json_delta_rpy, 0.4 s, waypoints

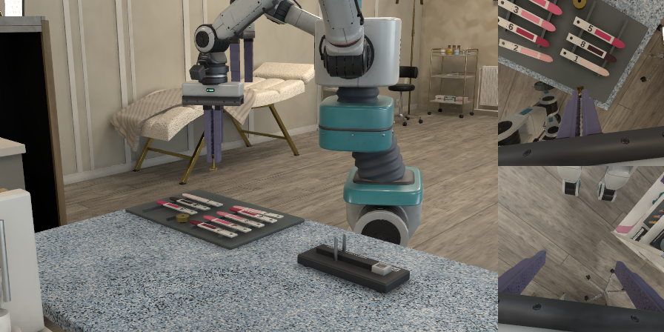R 372 -20 234, 0 0 -100, 0 100 0, 128. L 324 403 103, 1 0 -100, 100 8 1, 5. Camera -80 1610 387, 25 -94 -23, -97 -26 -1

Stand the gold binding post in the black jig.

{"right": {"position": {"x": 0.1, "y": 0.1, "z": 0.0}, "rotation": {"roll": -0.1, "pitch": -0.1, "yaw": -0.1}}, "left": {"position": {"x": -108.8, "y": 99.8, "z": 2.3}, "rotation": {"roll": -0.1, "pitch": 0.7, "yaw": 13.5}, "grip": 0.00}}
